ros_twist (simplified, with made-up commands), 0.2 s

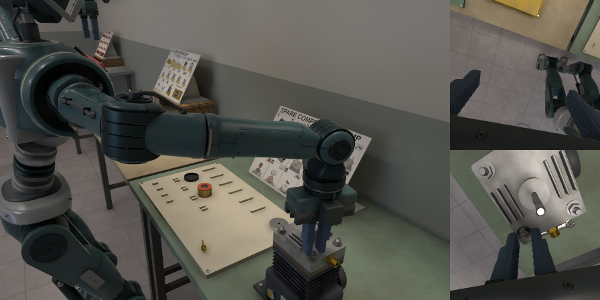R 321 -683 205, 0 0 -100, 93 -36 0, 17. L 283 396 512, 0 0 -100, 0 -100 0, 110. Base. Camera -95 -960 605, 55 73 -40, 80 -60 0

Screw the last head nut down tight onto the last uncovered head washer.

right_twist: {linear: {x: 0.002, y: 0.001, z: 0.000}, angular: {x: 0.01, y: 0.05, z: 2.06}}
right_gripper: {position: 0.017}
left_twist: {linear: {x: 0.000, y: 0.000, z: 0.000}, angular: {x: 0.00, y: 0.00, z: 0.00}}
left_gripper: {position: 0.110}
cmd_vel: {linear: {x: 0.000, y: 0.000}, angular: {z: 0.00}}
